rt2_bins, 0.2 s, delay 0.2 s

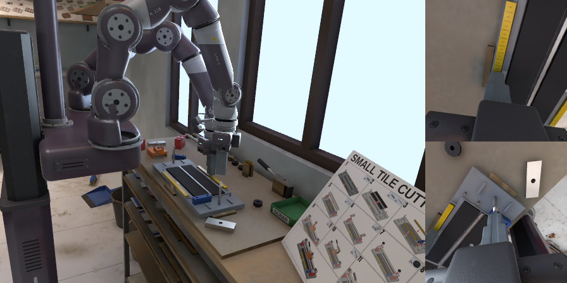R 343 -242 145, 0 0 -100, -66 -75 0, 0. L 416 -67 60, 0 0 -100, -100 1 0, 0. Base. Camera -117 -946 497, 49 82 -30, 86 -50 6

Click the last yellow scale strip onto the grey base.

0 128 128 128 128 128 128 255 128 128 124 128 128 128 255 128 128 128
